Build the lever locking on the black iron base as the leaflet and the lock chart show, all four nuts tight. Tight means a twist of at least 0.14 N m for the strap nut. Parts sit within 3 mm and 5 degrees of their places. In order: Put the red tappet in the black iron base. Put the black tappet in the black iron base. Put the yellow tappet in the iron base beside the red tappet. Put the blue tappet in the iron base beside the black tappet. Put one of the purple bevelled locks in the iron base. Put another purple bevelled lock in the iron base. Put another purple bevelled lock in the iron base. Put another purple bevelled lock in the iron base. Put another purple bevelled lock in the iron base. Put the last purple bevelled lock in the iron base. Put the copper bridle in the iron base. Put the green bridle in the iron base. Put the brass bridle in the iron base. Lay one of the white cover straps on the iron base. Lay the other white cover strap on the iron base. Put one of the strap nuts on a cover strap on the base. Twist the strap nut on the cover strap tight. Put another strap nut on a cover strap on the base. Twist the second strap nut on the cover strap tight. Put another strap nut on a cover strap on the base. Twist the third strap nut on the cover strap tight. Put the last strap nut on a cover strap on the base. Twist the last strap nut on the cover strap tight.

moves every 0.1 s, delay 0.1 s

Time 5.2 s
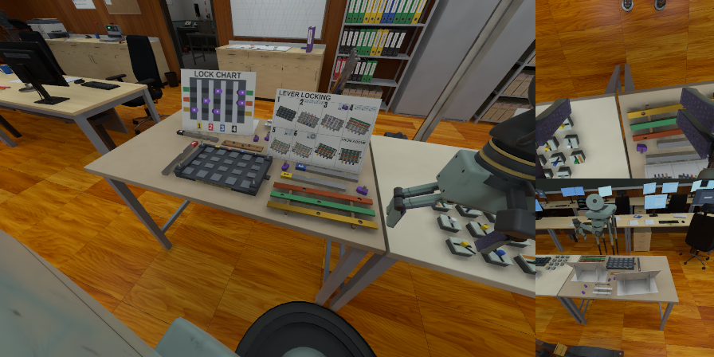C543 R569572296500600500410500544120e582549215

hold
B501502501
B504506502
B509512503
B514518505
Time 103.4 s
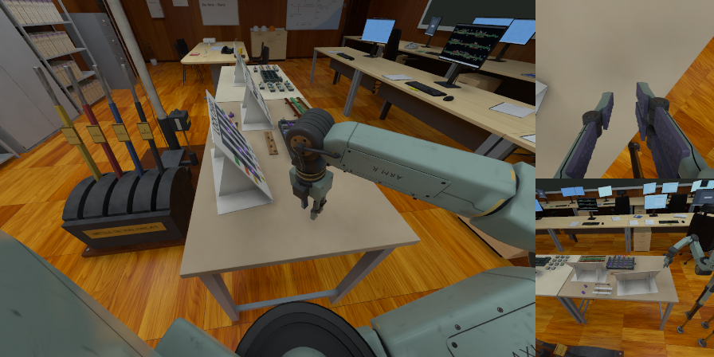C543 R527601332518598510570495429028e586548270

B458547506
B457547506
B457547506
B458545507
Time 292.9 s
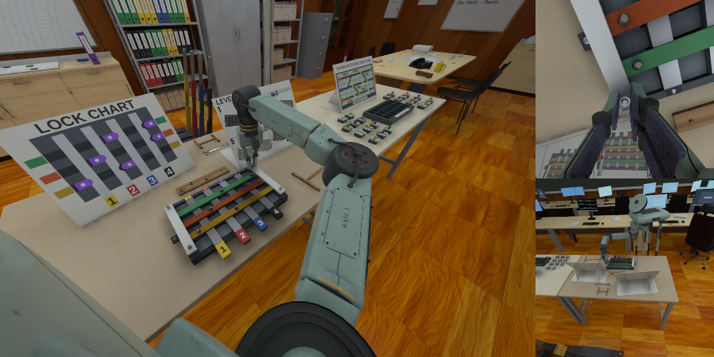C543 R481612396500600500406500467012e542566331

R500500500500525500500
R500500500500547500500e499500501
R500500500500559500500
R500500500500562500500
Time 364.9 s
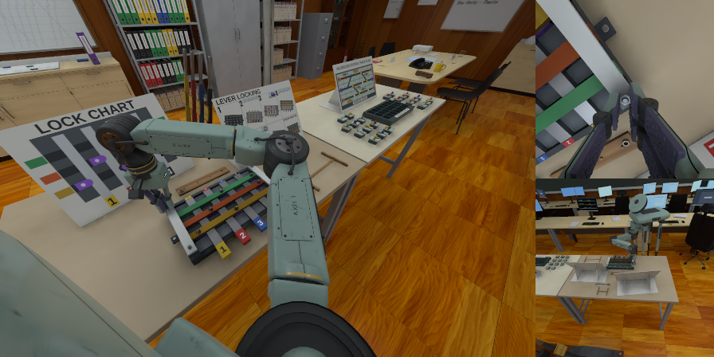C543 R417612343500600500400500502011e507564339

R500500500500561500500
R500500500500562500500
R500500500500561500500
R499500500500563500500
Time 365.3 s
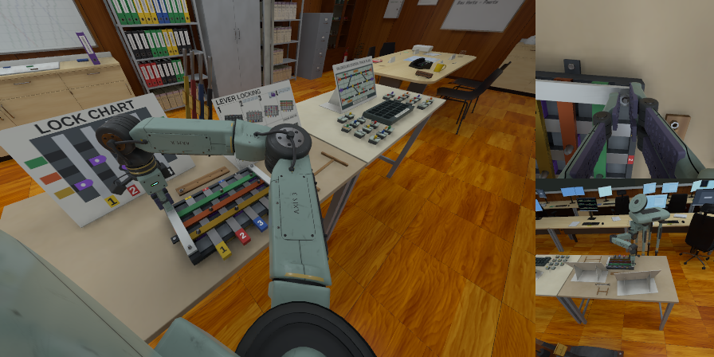C543 R417612343500600500438500579011e507559337

R499500500500563500500
R500500500500563500500
R500500500500561500500
R500500500500561499500e498488496
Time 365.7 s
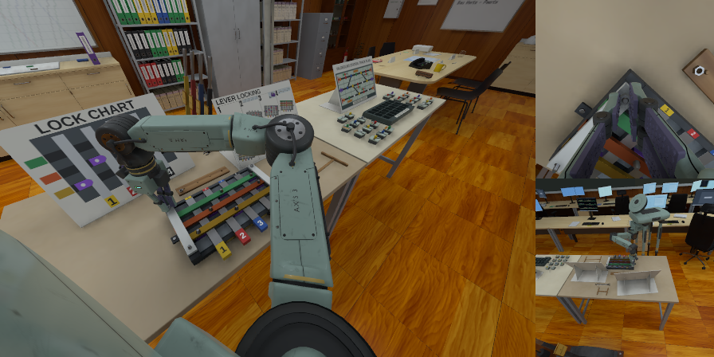C543 R417612343500600500525500597011e507553336

R500500500500561499500e499500500
R500500500500562500500e499502501
R500500500500561500500e499499500
R500500500500562500500e499502501
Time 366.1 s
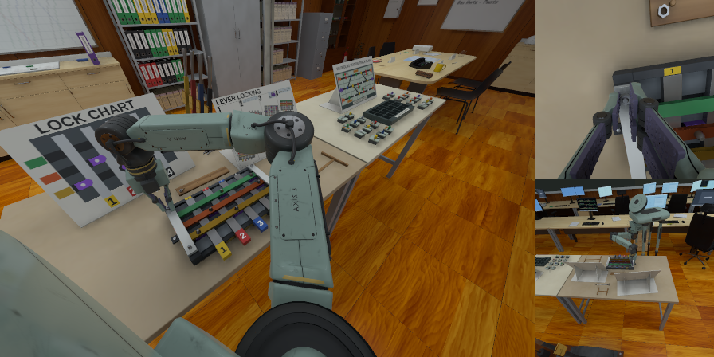C543 R417612343500600500591500541011e507551335

R500500500500561500500
R500500500500562500500e500501500
R500500500500561500500e500501500
R500500500500563500500
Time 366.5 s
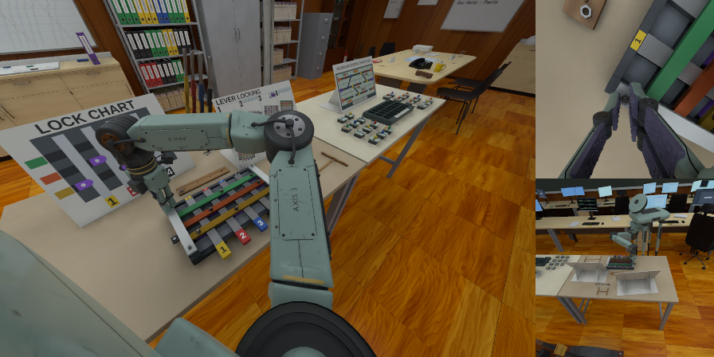C543 R417612343500600500590500456011e507551335

R500500500500559500510e499489496
R500500500500536500508
R500500500500514500500
hold
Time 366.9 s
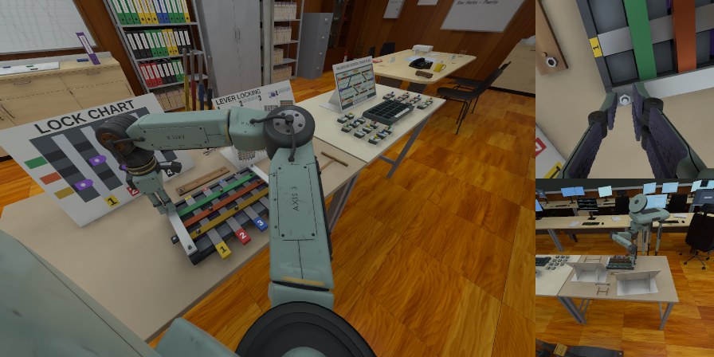C543 R417612343500600500543500410019e507548334

R500500500500496500500
R500500500500475500500
R500500500500452500500
R500500500500441500500
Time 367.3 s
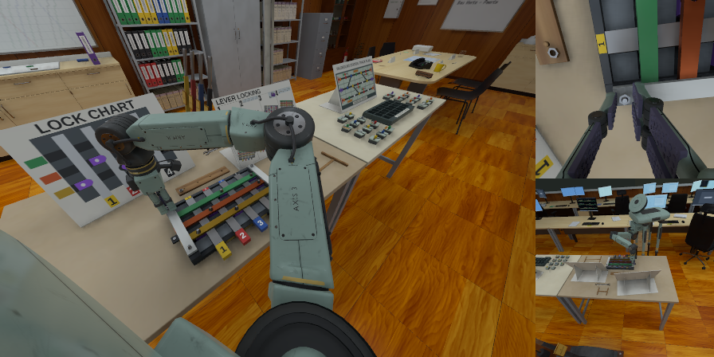C543 R417612343500600500562500422019e507549334

R500500500500438500500
R500500500500438500500
R500500500500439500500
R500500500500439500500
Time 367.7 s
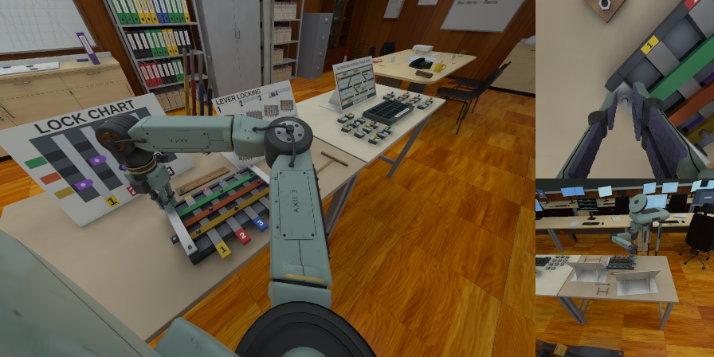C543 R417612343500600500600500500019e507555336

R500501499500439500500
R500500500500437500500e499515504
R500500500500438500500
R500500500500438500500
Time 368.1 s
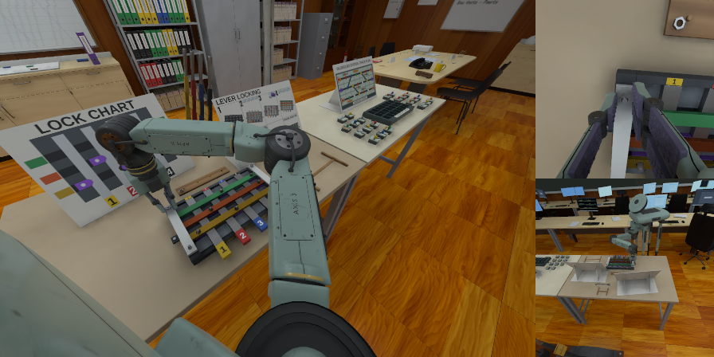C543 R417612343500600500563500578019e507560338

R500501499500438500500
R500500500500438500500
R500500500500439500500
R500500500500439500500
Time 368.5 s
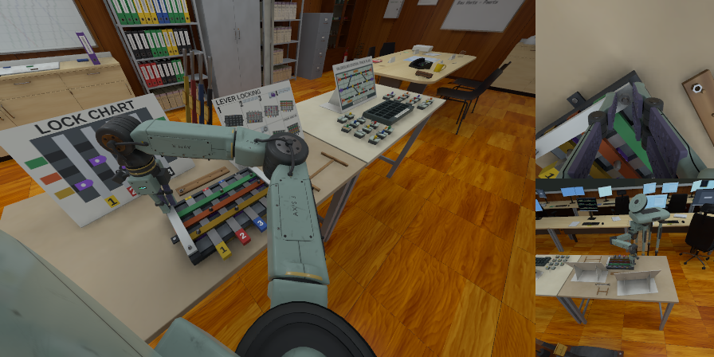C543 R417612343500600500479500598019e506565339

R500500500500437500500e500501500
R500500500500437500500e501496499
R500500500500439500500
R500500500500438500500
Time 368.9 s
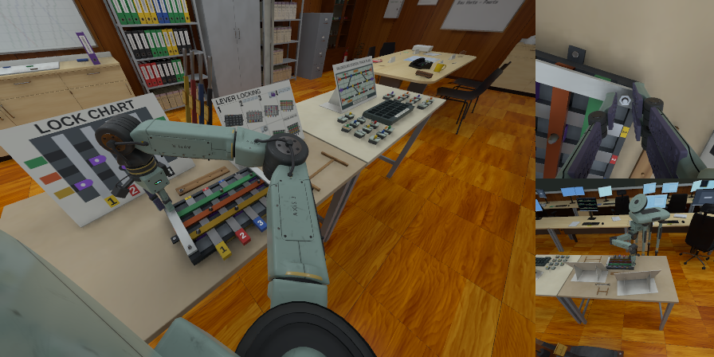C543 R417612343500600500410500544019e506565339

R500500501500437500500
R500500501500438500500e500494499
R500500500500438500500
R500500500500439500500
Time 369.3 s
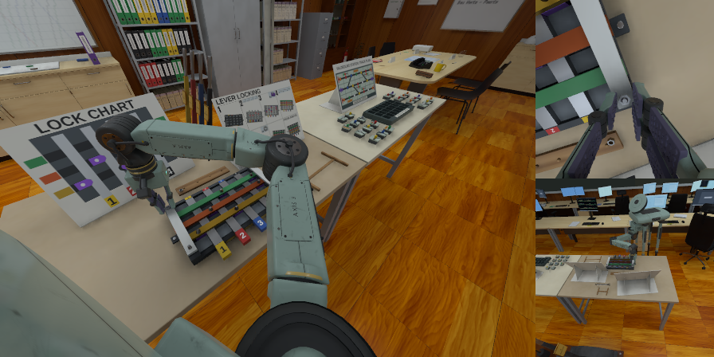C543 R417612343500600500410500457019e506566339

R500500500500443500481
R500500501500462499500
R500500500
R500500500500498500500
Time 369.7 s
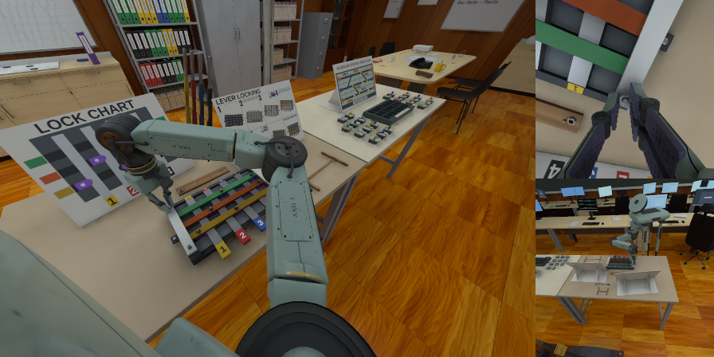C543 R417612343501600500455500411012e506567339

hold
hold
hold
hold
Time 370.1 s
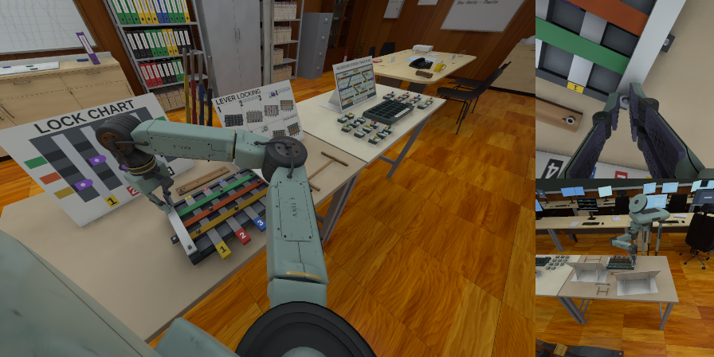C543 R417612343500600500455500411011e506567339

hold
hold
R500500500500524500500
R500500500500549500500
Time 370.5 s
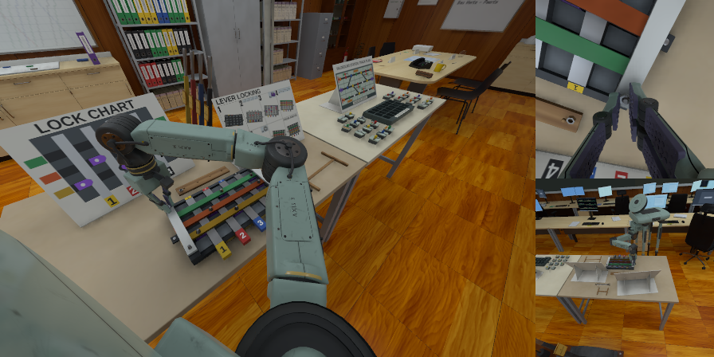C543 R417612343500600500452500412011e506567339

R500500500500561500500
R500500500500562500500
R500500500500561500500
R500500500500562500500
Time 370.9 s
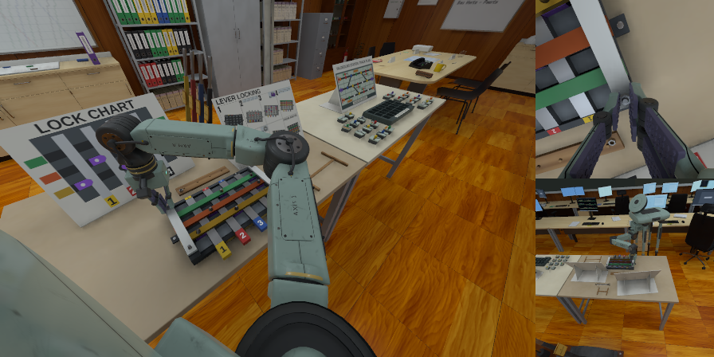C543 R417612343500600500402500479011e507564339

R500500500500563500500
R500500500500563500500
R500500500500561500500
R500500500500561500500
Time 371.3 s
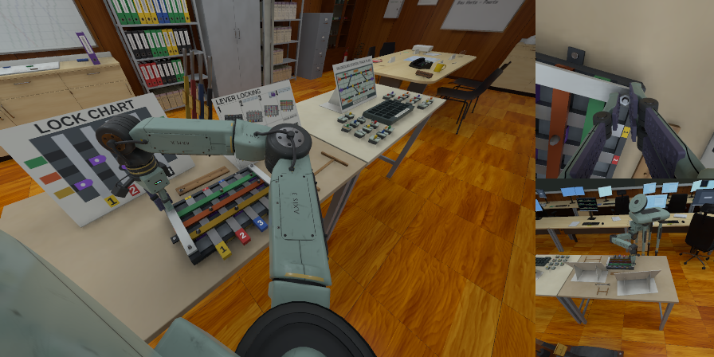C543 R417612343500600500423500564011e507559337

R500500500500562500500
R500500500500561500500
R500500500500563500500
R500500500500561500500e498490497
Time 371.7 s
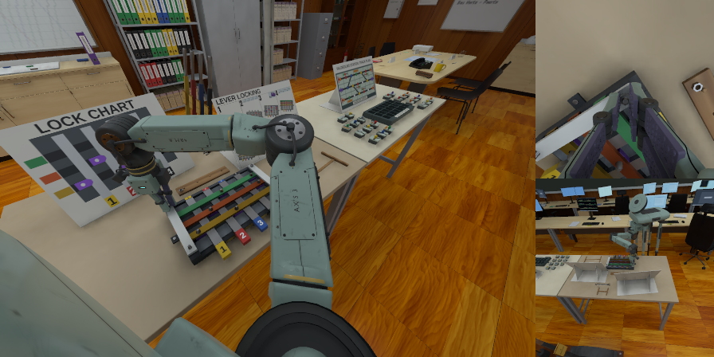C543 R417612343500600500501500600011e507553336

R500500500500562500500e499499500
R500500500500561500500
R500500500500563500500e499503501
R500500500500562500500e500503501
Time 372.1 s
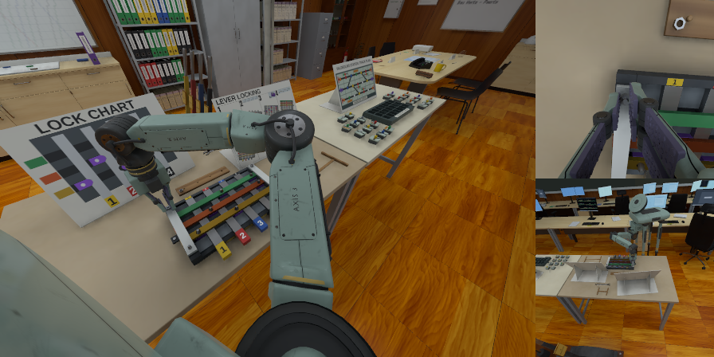C543 R417612343500600500579500561011e507551335

R500500500500561500500
R500500500500561500500e499500500
R500500500500561500500e500503501
R500500500500562500500e500500500
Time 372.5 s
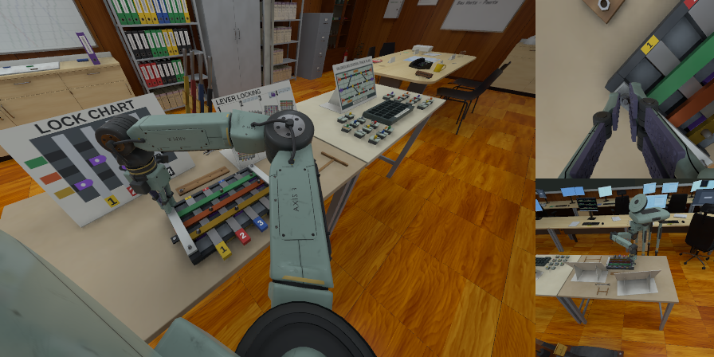C543 R417612343500600500597500475010e507551335

R500500500500561500500e500502501
R500500500500557500510
R500500500500537500508
R500500500500514500500
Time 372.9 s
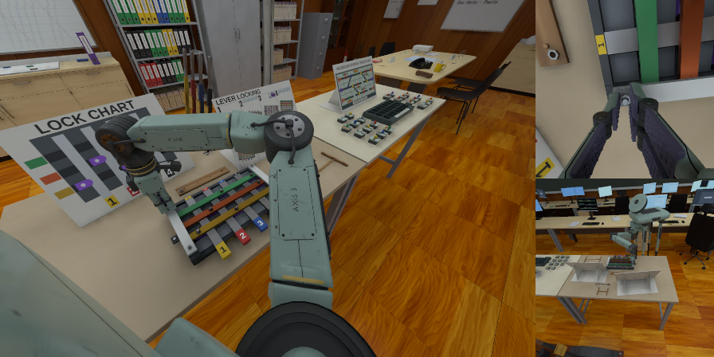C543 R417613343500600500547500412012e507551335

hold
hold
R500500500500500500500
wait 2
R500500500500475500500
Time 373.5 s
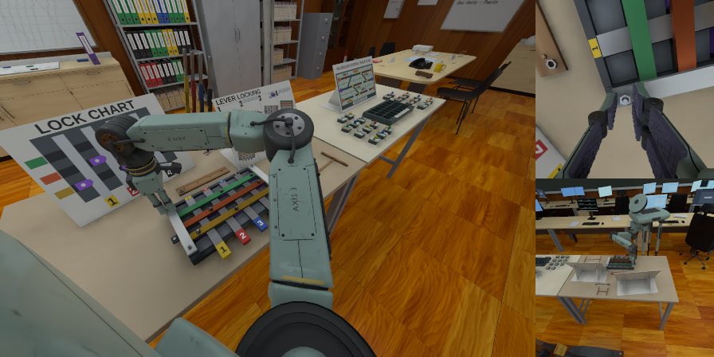C543 R417613343500600500542500409019e507550335

R500500500500451500500
R500500500500440500500e501519506
R500500500500440500500
R500501500500438500500
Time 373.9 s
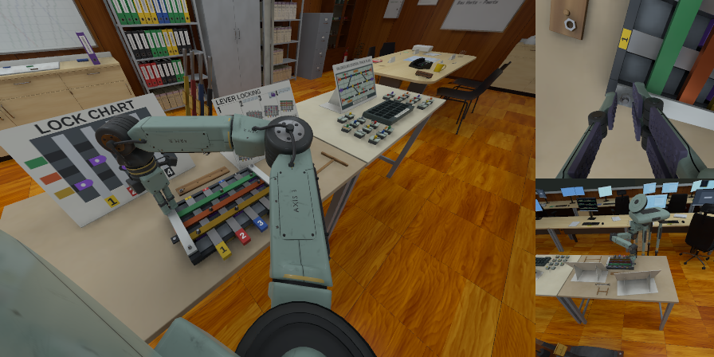C543 R417612343500600500590500456019e507554336

R500500499500440500500
R500500499500438500500
R500500500500440500500
R500500500500439500500
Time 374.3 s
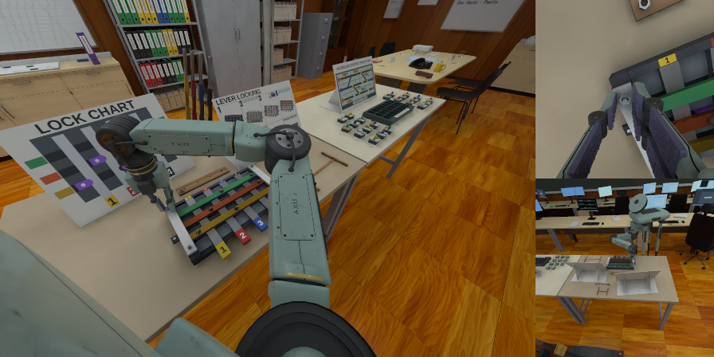C543 R417613343500600500591500541019e507560338

R500500500500439500500
R501500500500438500500
R500500500500439500500
R500501500500440500500e498512502
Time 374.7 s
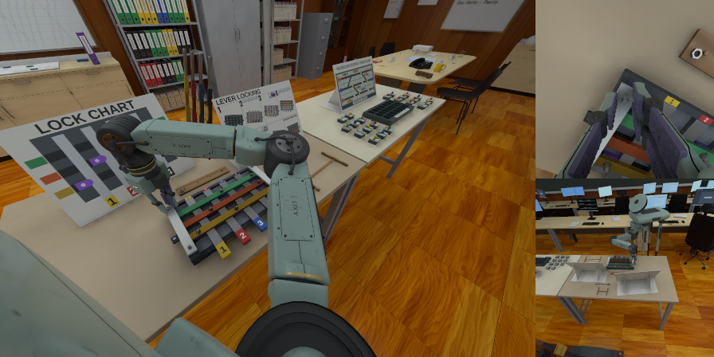C543 R417612343500600500526500597019e507564338

R500500500500440500500
R500500500500438500500e499503501
R500500500500439500500e500492499
R500500500500439500500
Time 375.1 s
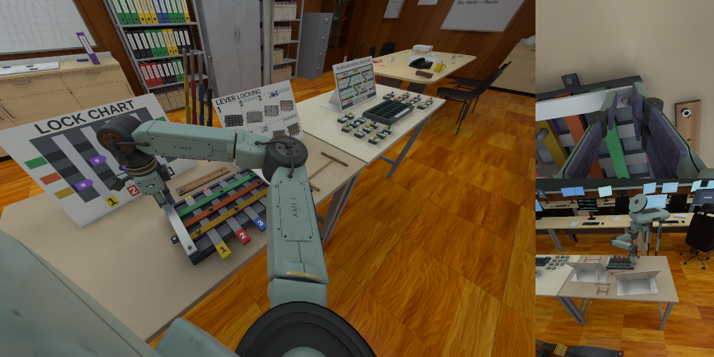C543 R417613343500600500442500581019e506567339

R501500500500440500500
R500500500500440500500
R500500500500439500500e499500500
R500500500500438500500e500494499
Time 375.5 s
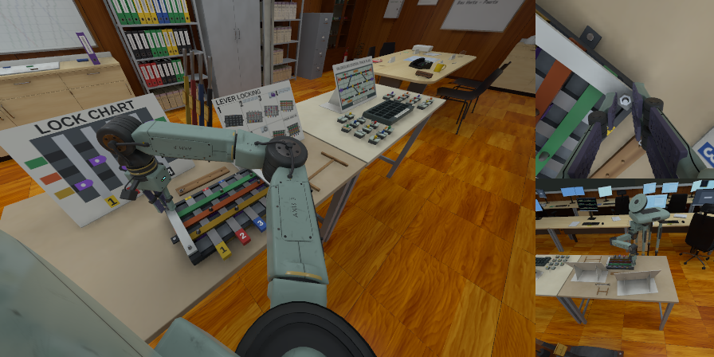C543 R417613343500600500400500507019e506567339

R500500501500438500500
R500500501500439500500
R500500500500444500500
R500500500500465500500
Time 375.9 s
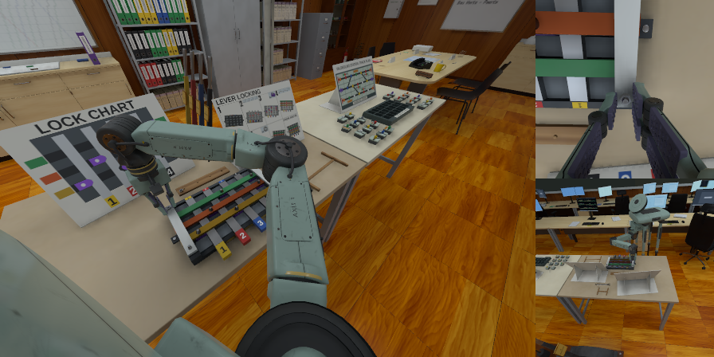C543 R417613343500600500432500427019e506567339

R500500500500487500481
hold
R500500500500500500500
hold
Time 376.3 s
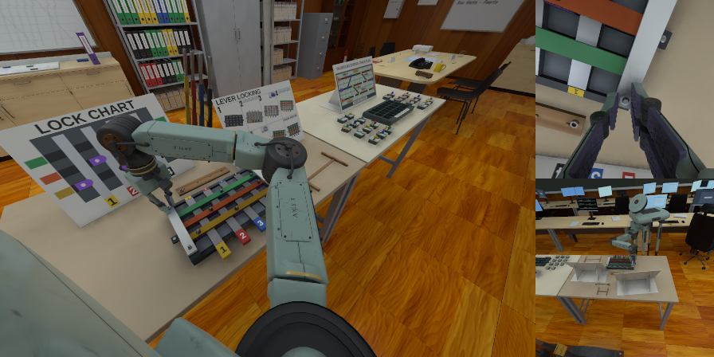C543 R417613343500600500449500414013e506568339

R500500500
hold
hold
hold
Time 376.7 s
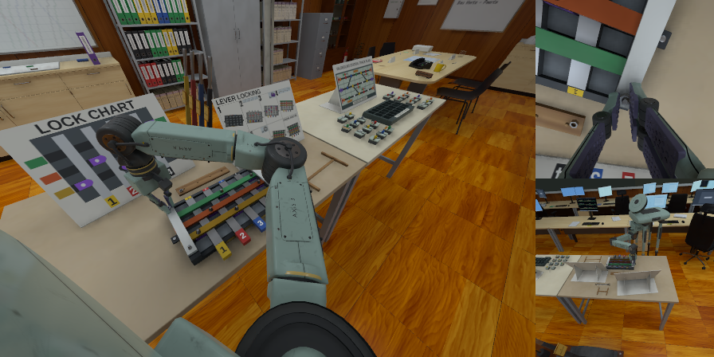C543 R417613343500600500448500414011e506568339

R500500500500504500500
R500500500500523500500
R500500500500545500500
R500500500500556500500
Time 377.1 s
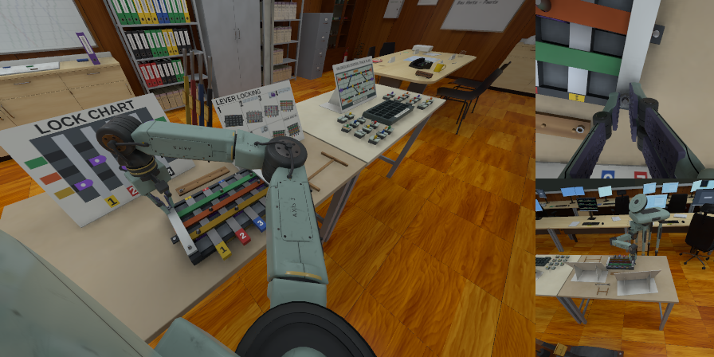C543 R417613343500600500431500428011e506567339

R500500500500558500500
R500500500500558500500
R500500500500558500500
R500500500500559500500
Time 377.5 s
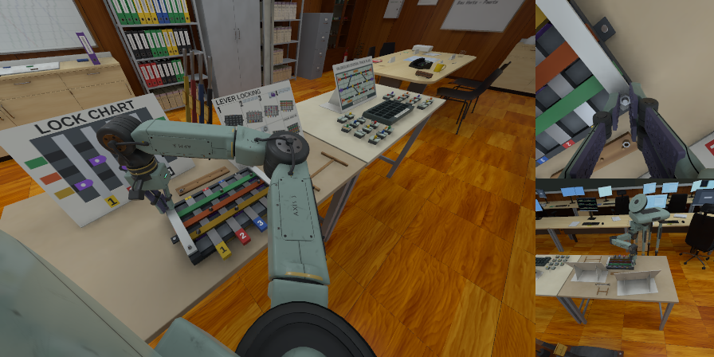C543 R417613343500600500400500503011e507564339

R500500500500558500500
R500500500500558500500
R500500500500559499500
R500500500500558499500
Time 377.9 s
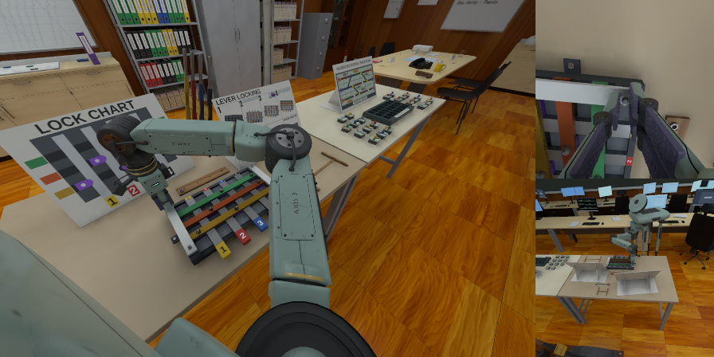C543 R417613343500600500436500577011e507559338

R500500500500558500500
R500500500501558500500
R500500500500559500500
R500500500500559500500
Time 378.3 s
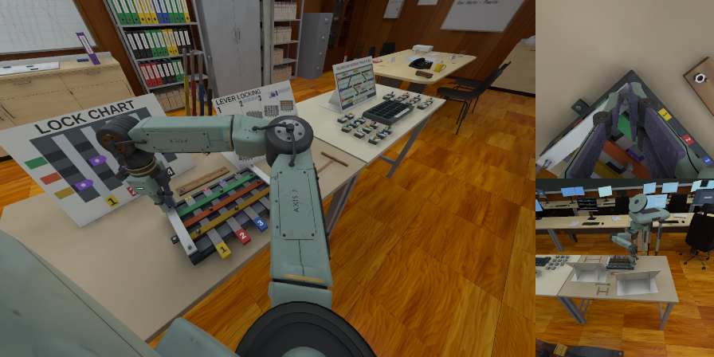C543 R417613343500600500515500599011e507554336

R500500500500559500500e499497499
R500500500500559500500e499504501
R500500500500556499500
R500500500500551499500e499497499
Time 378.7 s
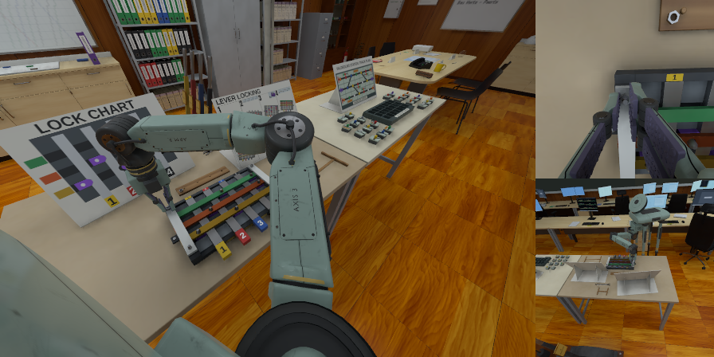C543 R417612343500600500585500553011e507551335

R500500500500544500500e500505502
R500500500500537500500
R500500500500530500500
R500500500500523500500
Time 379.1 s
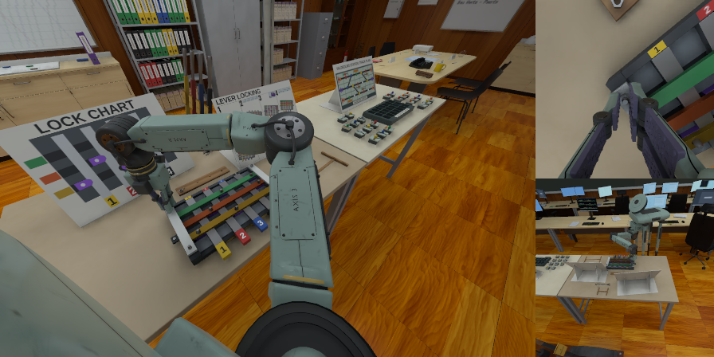C543 R417613343500600500600500496010e507552335

R500500500500516500500
R500500500500509500500
hold
hold
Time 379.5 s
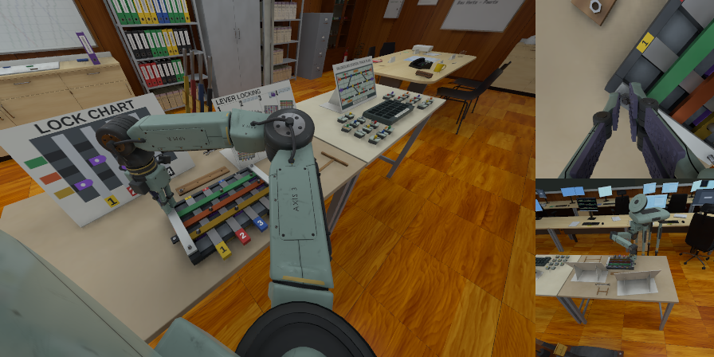C543 R417613343500600500597500478010e507550335

R500500500500501499510
hold
R500499500500501500500
hold
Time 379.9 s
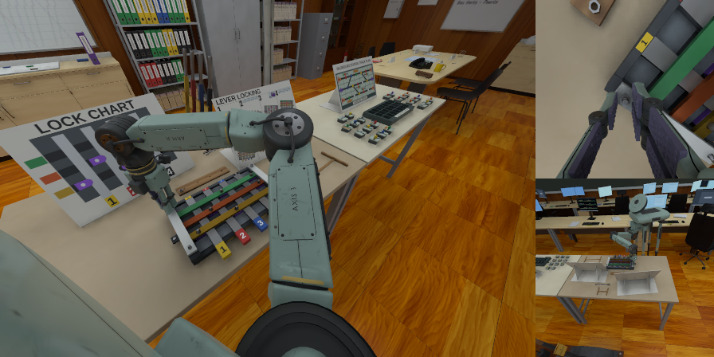C543 R417613343501600500597499477021e507550335

R500498500
R500490501
R500480503500498500500
R499477507500486500500
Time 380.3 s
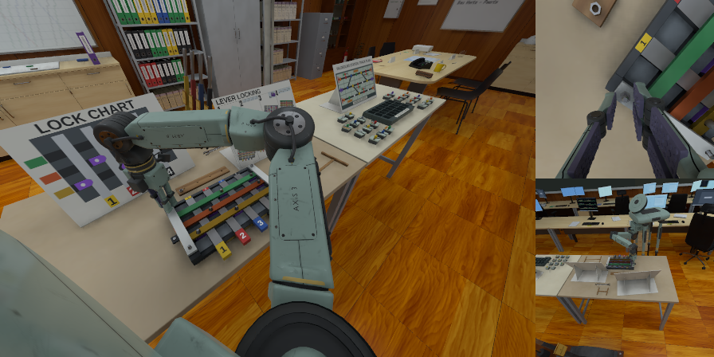C543 R417610343500600500597500476021e507549334

R499480510500473500500
R499487513500465500500
R498491515500462500500e495511504
R498494515500461500500e494513505
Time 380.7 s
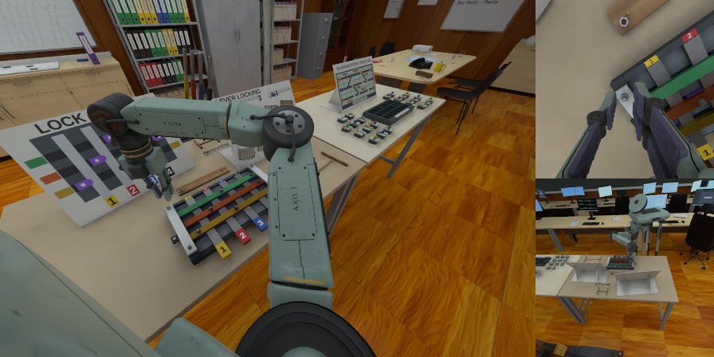C543 R417602348500600500599500516021e506548334

R498497515500461500500
R499499515500461500500
R499500514500461500500
R499500514501460500500
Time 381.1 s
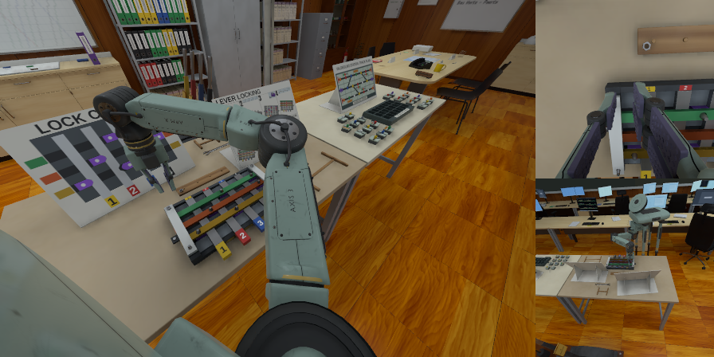C543 R416601354500600499575501566021e504553336

R498500514501460500500
R498501514500460500500
R499500514500461500500
R499501513500461500500
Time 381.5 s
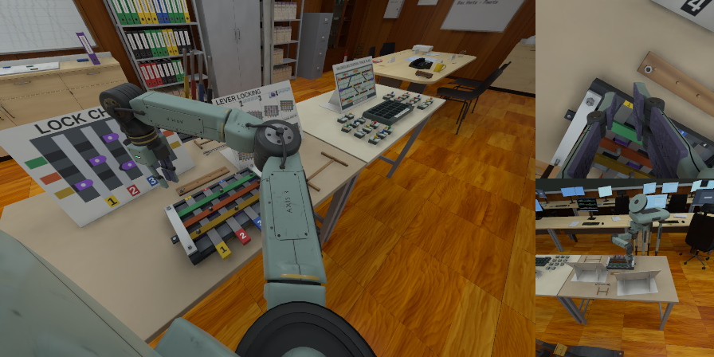C543 R415601360500600499526500596021e501556337

R498501513500461500500
R498503513500461500500
R499504513501461500500
R499507513501461500500
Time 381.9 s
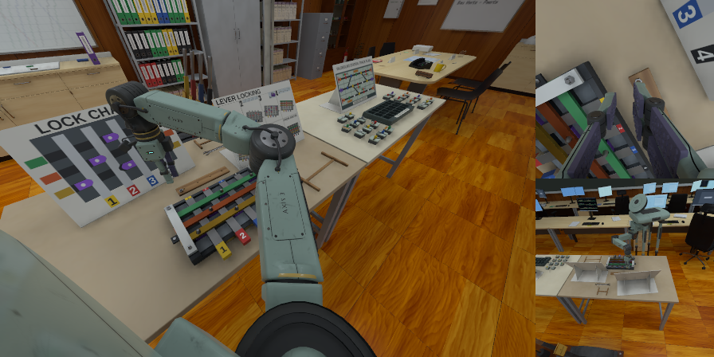C543 R415602366500600499470501595021e499559337

R499509511500461500500
R499512510500460500500
R499514508500461500500
R499516506500463500500
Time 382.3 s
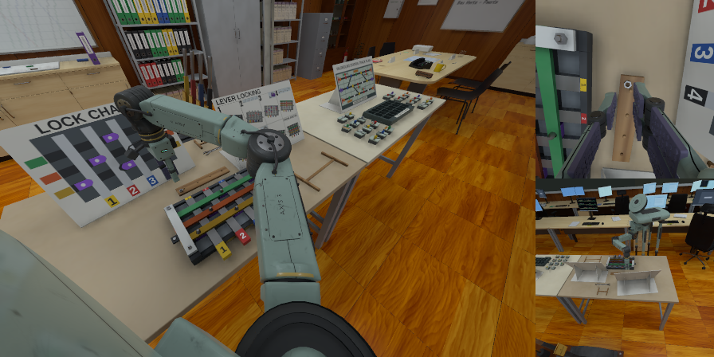C543 R414606370501600500423501564021e497562338

R500519504500465500500
R500520501500476501500
R500520500500488501500
R500512500500496500500
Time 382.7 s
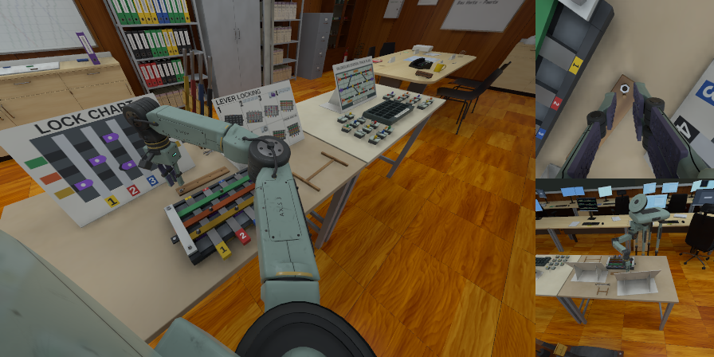C543 R414614371500600500404500527021e497567339

R500504500
hold
hold
R500508499
R500515499
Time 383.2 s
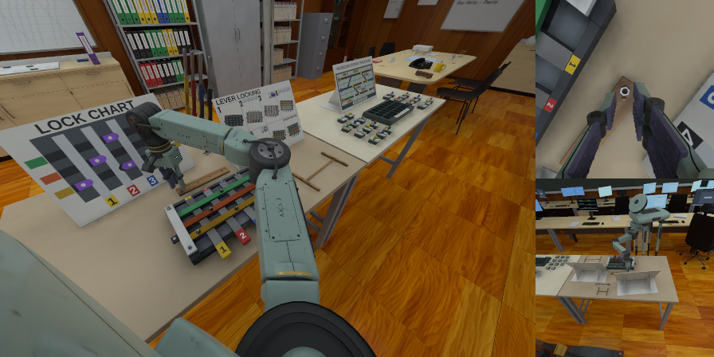C543 R414616372500600500403500525021e497568339

R500517499
R500513500
R500508500
hold
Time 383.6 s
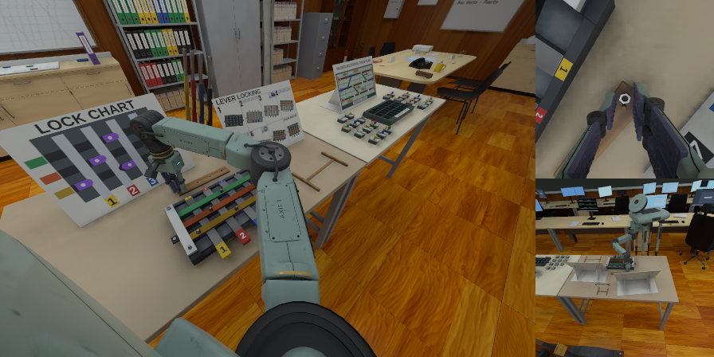C543 R414622371500600500403500525021e498571339

hold
hold
R500500500500500500479
hold
hold
